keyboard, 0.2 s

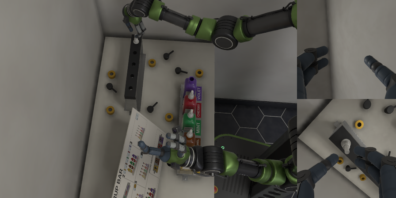R -82 1296 929, 4 100 -4, 76 -6 -65, 27, tips 0 -23 146, 12 21 147, -12 22 147. L 7 857 265, -47 -88 1, -88 47 2, 63, tips 0 41 146, 12 -40 147, -12 -40 146. Base. Camera 1548, -1 91 41, 100 1 0

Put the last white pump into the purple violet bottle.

R> f21 w1
